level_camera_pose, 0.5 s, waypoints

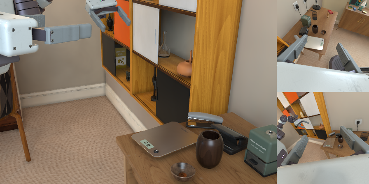R -136 85 504, 54 7 84, 83 6 -55, 104. L -82 173 1049, 52 51 -69, -83 10 -55, 94. Camera 582, 0 38 92, 100 0 0
R466521376554507584583506445104 L480543512552551431417510445094

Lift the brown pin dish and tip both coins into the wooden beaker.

R466521376554507584583505445104 L501573479536570439427480434094
